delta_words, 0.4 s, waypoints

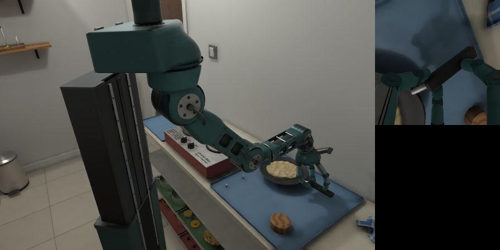R 465 719 809, 19 93 -32, -50 -19 -85, 44, tips 0 -22 152, 44 26 155, -15 9 153. Base. Camera 789, -3 46 89, 100 7 0

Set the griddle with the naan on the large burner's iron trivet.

R left 1 up 96 away 1 tipaway 2 ccw 1 tipleft 1 close 15t498526486i499499500m525471476 B500500500
